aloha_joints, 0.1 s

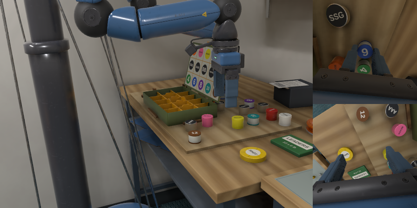R joints 15 -18 114 0 -96 -2, 315 -280 137, 0 0 -100, 22 97 0, 94. L joints -19 20 53 0 -74 -71, 510 71 45, 0 0 -100, 100 1 0, 34. Torso joints 837. Base. Camera -80 -958 376, 27 91 -31, 95 -31 -6
[-0.323, 0.353, 0.931, 0.003, -1.287, -1.235, 0.36, 0.264, -0.311, 1.985, -0.003, -1.677, -0.039, 1.00, 0.837, 0.000, 0.000, 0.000]

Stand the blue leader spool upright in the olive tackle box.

[-0.321, 0.348, 0.966, 0.003, -1.316, -1.237, 0.26, 0.264, -0.311, 1.985, -0.003, -1.677, -0.039, 1.00, 0.837, 0.000, 0.000, 0.000]
